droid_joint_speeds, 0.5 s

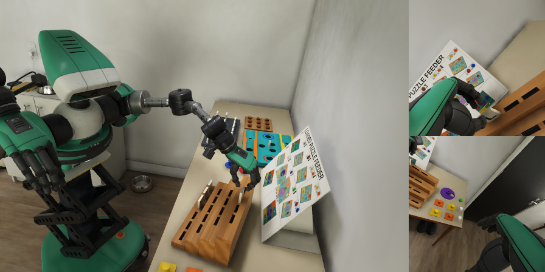R joints 32 115 25 107 113 -85 26, 437 -348 366, 0 0 -100, 100 0 0, 96, tips 15 -12 123, 21 106 124, 4 106 125, -13 107 122, -28 104 102. L joints 119 17 -92 59 64 -77 53, 745 104 180, 6 11 -99, -98 -17 -8, 20, tips 15 -29 124, 24 -64 125, 6 -64 125, -10 -40 66, -21 -39 60. Torso joints 132. Base. Camera 972 -601 755, -42 77 -48, 86 51 7

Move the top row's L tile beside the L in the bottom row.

[0.00, 0.00, 0.00, 0.00, 0.00, 0.00, 0.00, 0.00, 0.000, 0.000, 0.000, 0.000, 0.000, 0.000, 0.000, 0.000, 0.000, 0.000, 0.000, 0.000, 0.000, 0.000, 0.000, -0.05, 0.02, -0.07, 0.05, -0.01, 0.06, 0.11, 0.96, 0.000, -0.016, 0.000, 0.000, 0.018, 0.000, 0.000, 0.018, 0.000, 0.000, 0.000, 0.000, 0.000, 0.000, 0.000, 0.001, 0.000, 0.000, 0.000]
